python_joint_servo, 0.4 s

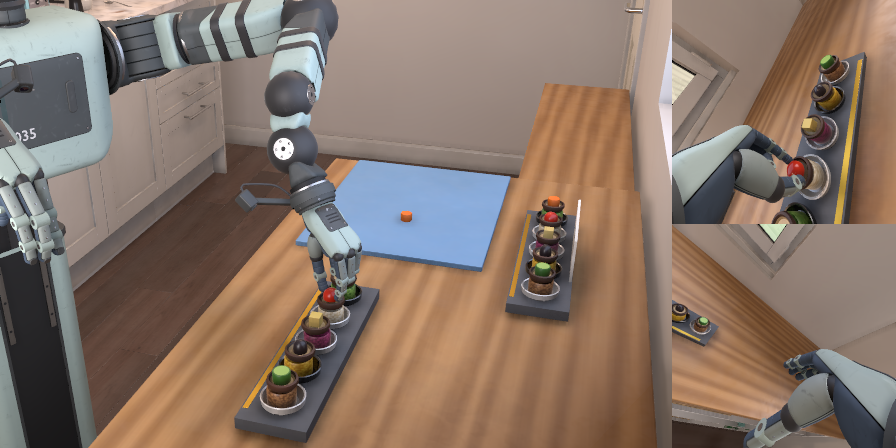R joints 151 43 51 109 64 -9 -27, 511 -235 285, 0 0 -100, 100 0 0, 81, tips 13 -10 103, 18 89 104, 3 90 105, -11 90 102. L joints 106 37 65 102 52 22 -35, 563 153 70, 0 0 -100, -99 12 0, 10, tips 13 -23 105, 13 -54 106, 5 -37 58, -8 -34 51. Torso joints 754. Base. Camera 1221 -558 639, -61 66 -43, 74 67 0
right.servo_j([2.630, 0.753, 0.892, 1.910, 1.111, -0.156, -0.480])
right.gripper.move(0.081)
right.move_thumb(0.013, -0.010, 0.103)
right.move_index(0.018, 0.089, 0.104)
right.move_middle(0.003, 0.090, 0.105)
right.move_ring(-0.011, 0.090, 0.102)
left.servo_j([1.855, 0.641, 1.135, 1.784, 0.908, 0.376, -0.607])
left.gripper.move(0.010)
left.move_thumb(0.013, -0.023, 0.105)
left.move_index(0.013, -0.054, 0.106)
left.move_middle(0.005, -0.037, 0.058)
left.move_ring(-0.008, -0.034, 0.051)
torso.move(0.754)
base.move(0.000, 0.000, 0.000)

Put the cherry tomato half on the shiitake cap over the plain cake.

left.gripper.move(0.014)
left.move_thumb(0.013, -0.019, 0.105)
left.move_index(0.012, -0.058, 0.106)
left.move_middle(0.005, -0.037, 0.059)
left.move_ring(-0.008, -0.033, 0.052)
